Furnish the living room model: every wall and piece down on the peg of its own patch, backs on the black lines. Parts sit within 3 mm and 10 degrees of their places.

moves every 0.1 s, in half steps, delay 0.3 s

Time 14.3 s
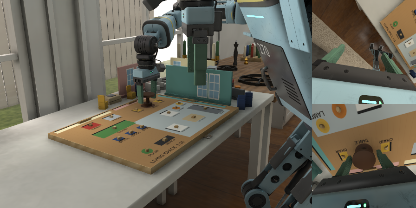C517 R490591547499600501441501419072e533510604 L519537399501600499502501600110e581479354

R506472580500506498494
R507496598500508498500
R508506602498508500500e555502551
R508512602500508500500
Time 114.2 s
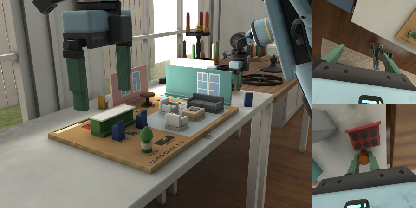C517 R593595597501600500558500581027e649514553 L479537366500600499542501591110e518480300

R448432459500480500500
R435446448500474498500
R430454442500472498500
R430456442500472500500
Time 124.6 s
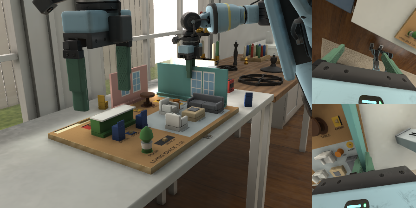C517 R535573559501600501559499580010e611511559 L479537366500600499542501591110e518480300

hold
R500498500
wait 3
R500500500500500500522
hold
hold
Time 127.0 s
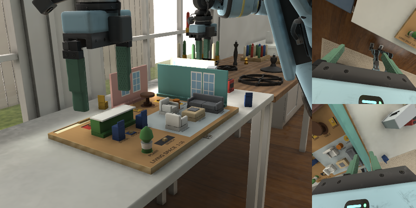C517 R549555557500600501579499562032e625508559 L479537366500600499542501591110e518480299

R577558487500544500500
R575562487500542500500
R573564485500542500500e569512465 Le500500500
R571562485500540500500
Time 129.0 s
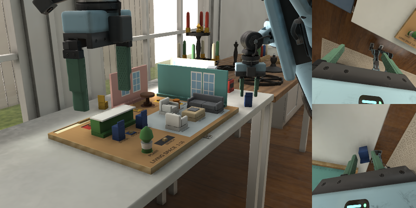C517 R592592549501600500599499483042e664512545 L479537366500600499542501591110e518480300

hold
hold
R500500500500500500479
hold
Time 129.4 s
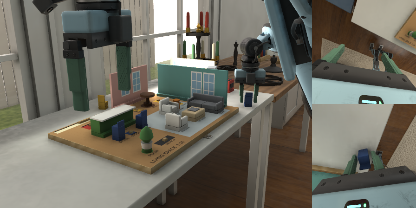C517 R592598549501600500599499483042e662512546 L479537366500600499542501591110e518480300

hold
hold
hold
hold
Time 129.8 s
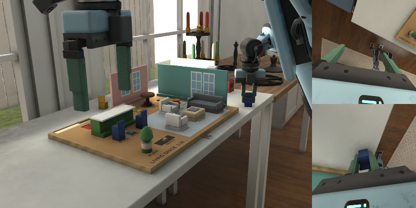C517 R592598549501600500599499483027e662512546 L479537366500600499542501591110e518480300

R494486497500500500490e504506500
R487466491500498500500e504506498
R479442486500494500500e500504500
R472426483500492500500
R468414479500490500500
R466408477500490500500
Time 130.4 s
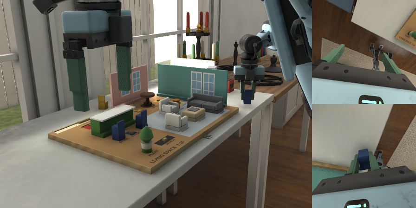C517 R590593547501600500599499484027e662513546 L479537366500600499542501591110e518480299

R466404477500490500500
R466406477500490500500
R464406477500490498500
R459412474500488498500
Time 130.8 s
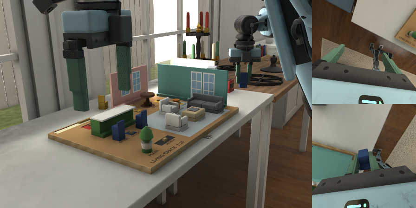C517 R583574543501600500600499491027e660513548 L479537366500600499542501591110e518480300

R444438465500484500500
R429468455498480500500
R419494450498476500500e396482530
R414510446500476500500e392480522
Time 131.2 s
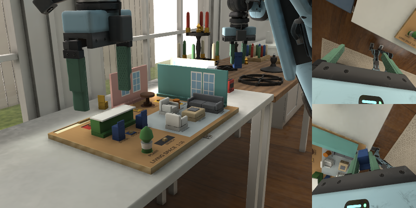C517 R574554537501600501600499500027e650511552 L479537366500600499542501591110e518480300

R412518444500476500500e389482515
R412520444500476502500e390490507
R412520446500476502500e391494498
R414518446498476500500e393494490
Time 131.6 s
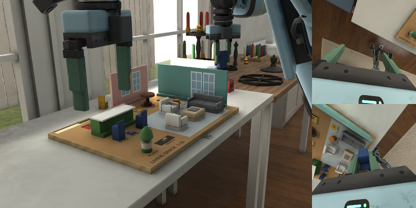C517 R557553526502600500598498517027e628507558 L479537366500600499542501591110e518479300

R414516446498476500500
R414518444500476502500
R412516444500476502500
R414516446500476502500
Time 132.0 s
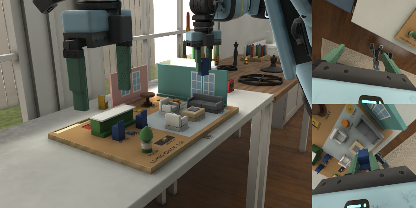C517 R538558514502600500594499535027e604505558 L479537366500600499542501591110e518479300

R414518446500476502500
R414518446500476502500
R414518446500476500500e416500446
R412516446500476500500e418504440
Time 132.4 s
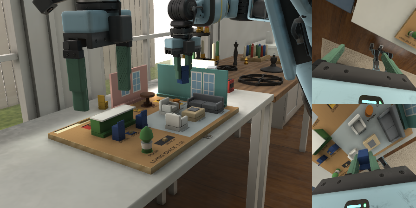C517 R519561502501600500586499551027e582506551 L479537366500600499542501591110e518479300

R412516446500476502500e423508435
R414518446500476502500
R414518446500476502500
R419532450500476500500
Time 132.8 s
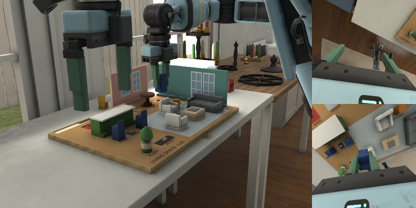C517 R501566491502600500575499566027e563507539 L479538366500600499542501591110e518479300

R438556462500482502500
R459580476498488502500
R477582490
R488568497500498502500
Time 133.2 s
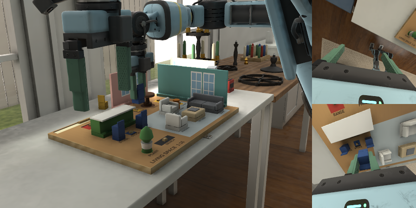C517 R483571479501600501562499578027e548510522 L479537366500600499542501591110e518479300

R494548499
R498530498
R500512500
hold
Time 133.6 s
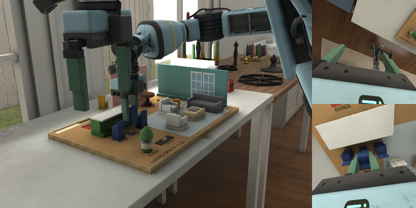C517 R479587477501600500559499581027e544519515 L479537366500600499542501591110e518479300

hold
R500500500
hold
R498502500
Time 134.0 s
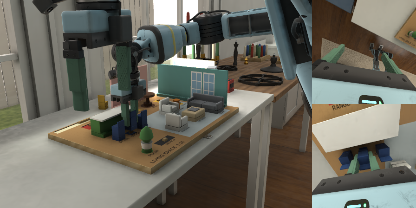C517 R479590477500600501559499581027e544521514 L479537366500600499542501591110e518479300

R498504500500500498500
R500506498
R500508500
R500512500
R500514500
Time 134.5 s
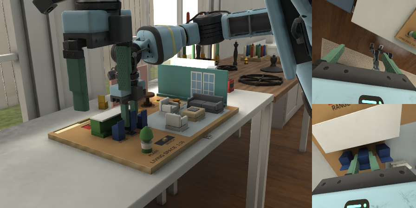C517 R478590476501600500559499581027e544522514 L479537366500600499542501591110e518479300

R500510500
R500506500
R500504500
hold
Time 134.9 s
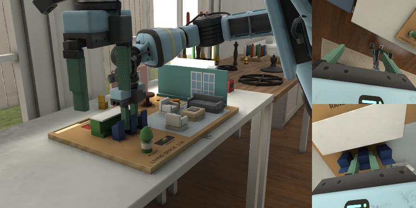C517 R478593476501600500559499581027e544523513 L479537366500600499542501591110e518479300

hold
R500502500500500500515
hold
hold
hold
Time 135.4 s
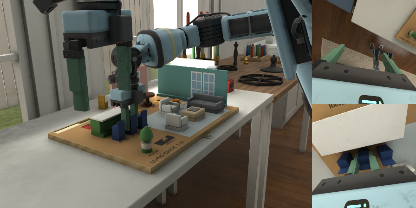C517 R478593476501600501559499581027e544523513 L479537366500600499542501591110e518479300

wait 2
R500482500
R500460500
R500436500
R500426500
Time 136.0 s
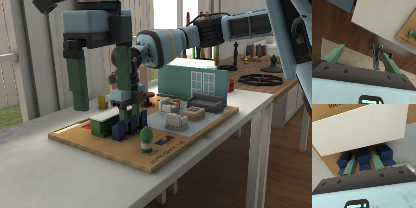C517 R478594476501600501559499581042e544523513 L479537366500600499542501591110e518479300

R500438500
R500460500
R500482500
hold
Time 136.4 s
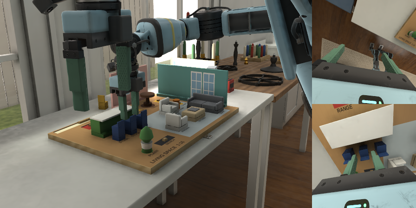C517 R478582476501600501559499581042e544517515 L479537366500600499542501591110e518479300

hold
hold
B501499501
B504495503
B508490505
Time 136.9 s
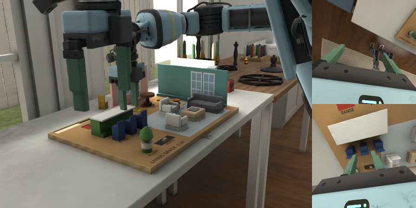C517 R478576476501600500559499581042e544514515 L479537366500600499542501591110e518479300

B512485508
B516480511
B519475514
B522472516
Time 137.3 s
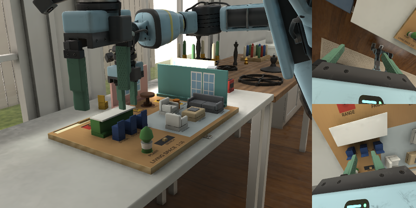C517 R477576478501600501558499581042e542515517 L479537368500600499541501591110e518479301

B524469518
B527466519
B528465520
B529464520
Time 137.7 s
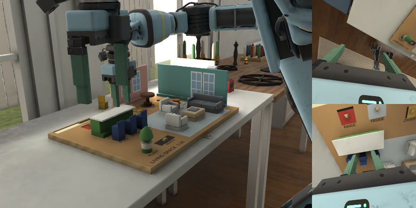C517 R471576486501600501555499584042e535515527 L478537376500600499537501593110e520479310

B529464521
R500500500 B529464521
B527466519
B525468518
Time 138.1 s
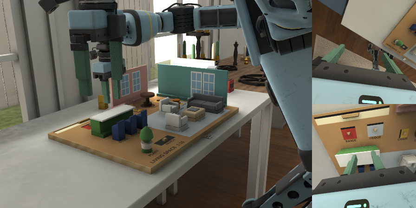C517 R461576497501600501550499587042e524515541 L475537387500600499531501595110e521479324

B523470517
B521474515
B518478512
B514482510
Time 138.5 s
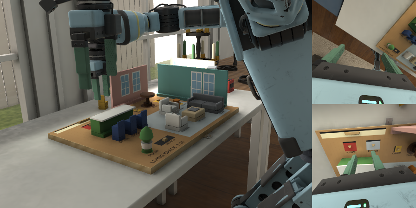C517 R452577507501600501545499590042e511515554 L472537398500600499526501597110e521479338

B510487507
B505493504
hold
hold
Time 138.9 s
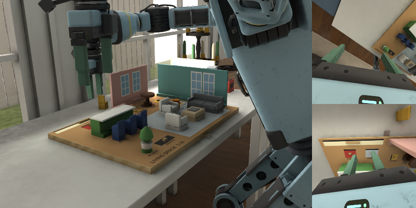C517 R446577512501600501541499591042e502515563 L469537405500600499522501597110e521479347

hold
hold
hold
R501492510500508500500
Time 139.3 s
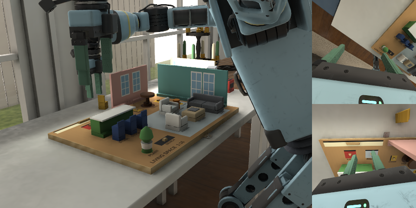C517 R445576513501600501541499591042e501515564 L470537405500600499522501598110e521479348

R500480520500520500500
R499466534500534500500
R500458546500546500500
R501452552500552500500
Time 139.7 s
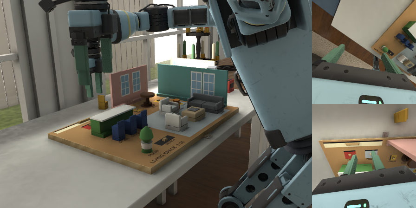C517 R445575514501600501545499589042e501514565 L469537405500600499522501598110e521479348

R499450556500556500500
R500452558500558500500
R500458558500558500500
R499474556500558500500
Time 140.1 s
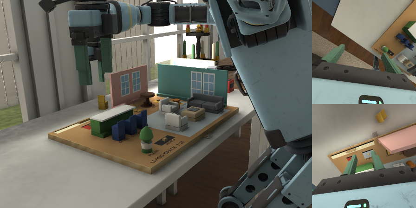C517 R445566524501600500573499569042e503510572 L469537405500600499522501598110e521479348

R499496556502556500500
R499532556502554500500
R499562554500554500500
R501580552500552500500
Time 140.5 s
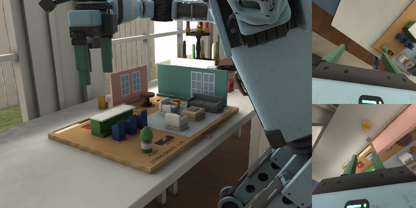C517 R445559536500600500595500532042e507506580 L470537405500600499522501598110e521479348

R501582548500548500500
R500574540500540500500
R499558532500532500500
R498538522500522500500
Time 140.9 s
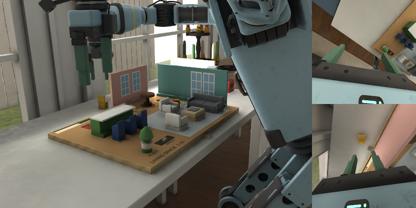C517 R445572548501600501600499493042e511511586 L469537405500600499522501598110e521479348

R499524512500512500500
R500512504
hold
hold
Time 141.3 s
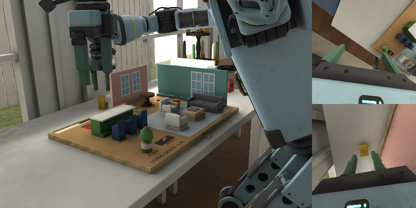C517 R445583554501600500596499472042e512518588 L469537405500600499522501598110e521479348

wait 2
R498508500500502502500
R498518498
R500532498500502500500
R498540498
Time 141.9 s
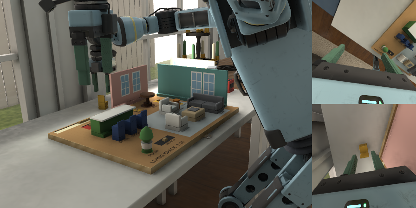C517 R445584555500600500596500471042e513518588 L470537405500600499522501598110e521479348

R498544500
R500544500
R500540500
R500532500
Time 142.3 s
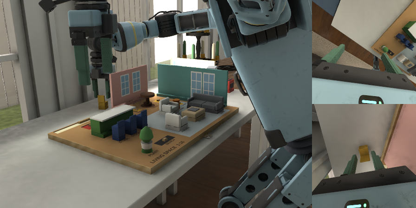C517 R445591554500600500595500470042e512521587 L470537405500600499522501598110e521479348

R500520500
R500514500
hold
hold
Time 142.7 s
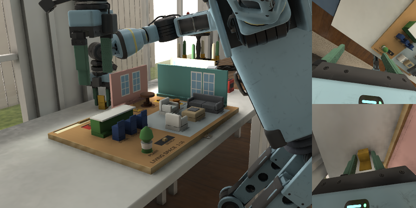C517 R445599554500600500595500470042e512526586 L469537405500600499522501598110e521479348

R500498500500500500481
hold
R500500500
hold
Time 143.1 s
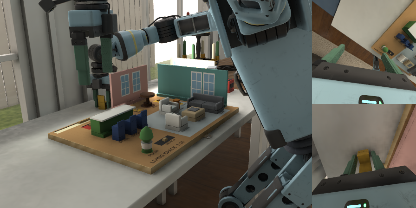C517 R445600554500600500595500470042e512527585 L469537405500600499522501598110e521479348

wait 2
R502484500500500500490e501484506
R502462500500498500500
R504434502500494500500
R508414501500490500500
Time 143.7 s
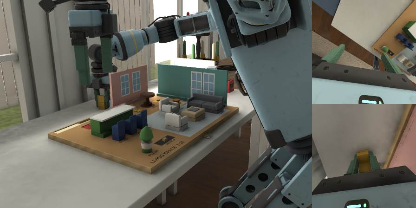C517 R445600554500600500595500470030e512527586 L469537405500600499522501598110e521479348

R514400503500482500500
R522400502500470498500
R532410503500454498500
R541426506500442498500
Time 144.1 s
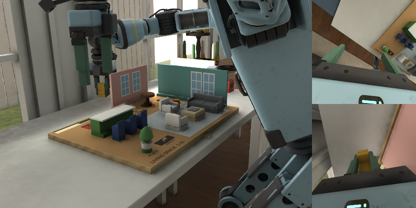C517 R446585554500600500597501475029e513519589 L469537405500600499522501598110e521479348

R545434506500438500500
R545438506500436500500
R545448504500436498500
R545460504500436498500e526476524
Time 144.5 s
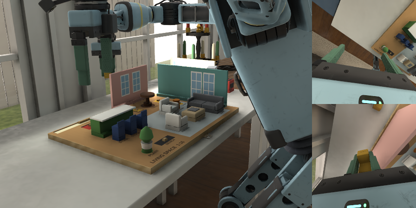C517 R453566555500600500599500511029e517510595 L469537405500600499522501598110e521479348

R545476506500436500500
R545490506500436500500
R545500506500436498500
R545500504500436498500
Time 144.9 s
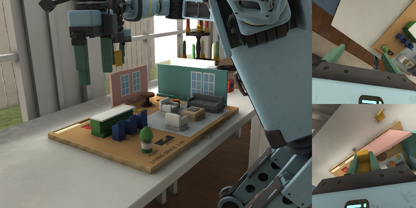C517 R463556556500600500583500556029e523505601 L469537405500600499522501598110e521479348

R545500504500436500500
R545500506500436500500
R545502506500436500500
R545502506500436498500e530496519
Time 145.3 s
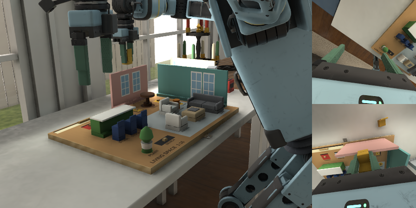C517 R472555557500600500548500588029e530505607 L469537405500600499522501598110e521479348

R545508506500436498500
R545516504500436500500
R545536504500436500500
R543552506500436498500
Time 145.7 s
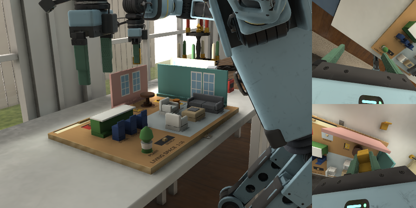C517 R482556559500600500502500600029e536505611 L469537405500600499522501598110e521479348

R543566506500436498500
R543572504500436500500
R541582504498442500500
R535590505498450500500e523530508
